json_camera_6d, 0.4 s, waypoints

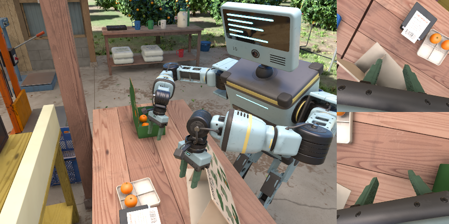R -74 120 1254, -21 93 30, -64 -36 67, 69. L 67 225 800, -14 91 38, -58 -38 72, 50. Base. Camera 835, 0 -87 -48
{"right": {"position": [-0.074, 0.120, 1.254], "rotation": [-0.737, 0.055, -0.674, -0.643, -0.362, 0.675], "gripper": 0.069}, "left": {"position": [0.067, 0.225, 0.800], "rotation": [-0.802, 0.124, -0.584, -0.582, -0.384, 0.717], "gripper": 0.050}, "base": [0.000, 0.000, 0.000]}

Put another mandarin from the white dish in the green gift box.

{"right": {"position": [-0.114, 0.195, 1.137], "rotation": [-0.565, 0.069, -0.822, -0.801, -0.285, 0.526], "gripper": 0.069}, "left": {"position": [0.067, 0.225, 0.800], "rotation": [-0.802, 0.125, -0.584, -0.581, -0.386, 0.716], "gripper": 0.050}, "base": [0.000, 0.000, 0.000]}
